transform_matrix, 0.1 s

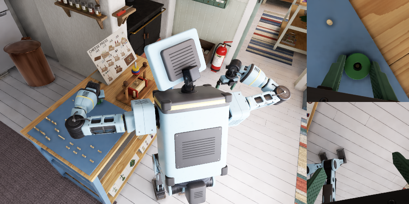R 326 -380 939, 1 -1 -100, 1 -100 1, 110. L 460 514 826, 31 3 -95, 6 -100 -1, 40. Base. Camera -501 345 1892, 63 -16 -76, -20 -98 4
right matrix: 1.000 0.009 0.009 0.326 0.009 -1.000 -0.006 -0.380 0.009 0.006 -1.000 0.939; gripper: 0.110
left matrix: 0.949 0.062 0.309 0.460 0.057 -0.998 0.026 0.514 0.310 -0.007 -0.951 0.826; gripper: 0.040
base: 0.000 0.000 0.000

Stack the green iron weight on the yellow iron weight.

left matrix: 0.949 0.062 0.309 0.460 0.056 -0.998 0.027 0.514 0.310 -0.008 -0.951 0.827; gripper: 0.031
